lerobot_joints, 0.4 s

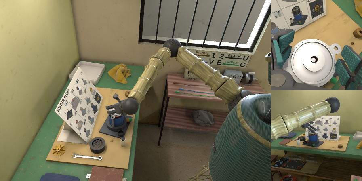R joints 107 34 68 114 59 100 123, 768 -163 171, 52 -52 -68, -70 -71 0, 90. Torso joints 628. Base. Camera 474 679 1065, 16 -75 -65, -97 -24 5
{"j1.pos": 107.3, "j2.pos": 34.1, "j3.pos": 68.5, "j4.pos": 114.4, "j5.pos": 58.8, "j6.pos": 100.1, "j7.pos": 123.2, "grip.pos": 81, "t1.pos": 627.6, "forward.pos": 0.0, "left.pos": 0.0, "turn_left.pos": 0.0}

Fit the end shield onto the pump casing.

{"j1.pos": 106.5, "j2.pos": 33.9, "j3.pos": 67.8, "j4.pos": 114.4, "j5.pos": 57.8, "j6.pos": 99.7, "j7.pos": 123.8, "grip.pos": 75, "t1.pos": 627.7, "forward.pos": 0.0, "left.pos": 0.0, "turn_left.pos": 0.0}
